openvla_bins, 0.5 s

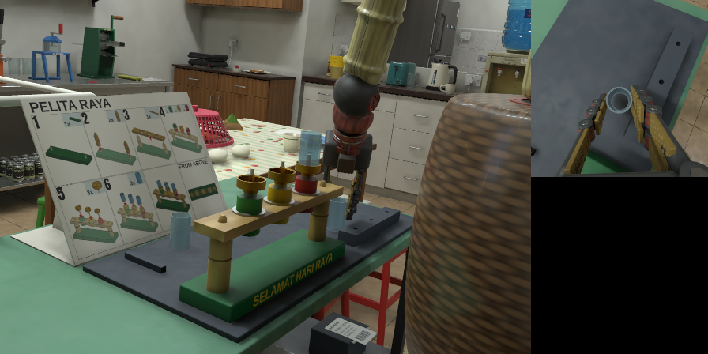R 156 60 1182, -3 76 65, 99 11 -8, 37. Camera 410, 9 -96 -25

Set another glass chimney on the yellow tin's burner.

132 58 105 128 127 128 64
